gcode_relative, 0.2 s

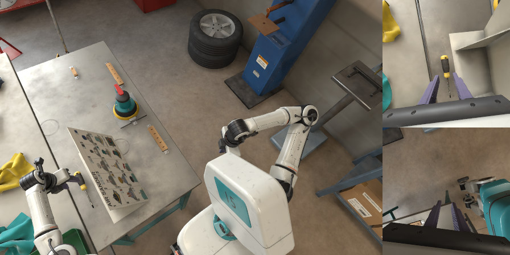R 291 -205 241, 0 0 -100, -89 46 0, 32. L 594 413 112, 12 -21 -97, -4 -98 20, 44. Base. Camera 116 191 1203, 34 -33 -88, -57 -82 8

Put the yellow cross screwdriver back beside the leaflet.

T2 G91 G1 X-4.2 Y7.7 Z33.0
